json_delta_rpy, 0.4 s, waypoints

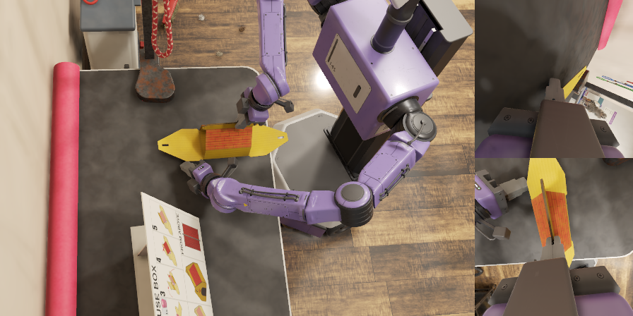R 459 -4 126, 29 -7 -95, -26 -96 -1, 3. L 632 18 15, 21 -79 -57, 15 -55 82, 0. Base. Camera 947 646 1654, -26 -33 -91, -90 42 10

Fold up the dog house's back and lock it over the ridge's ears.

{"right": {"position": {"x": 10.7, "y": -4.7, "z": -10.8}, "rotation": {"roll": 1.5, "pitch": 6.1, "yaw": 0.0}, "grip": 0.00}, "left": {"position": {"x": -0.2, "y": -4.0, "z": 15.4}, "rotation": {"roll": -1.3, "pitch": 0.0, "yaw": -7.4}}}
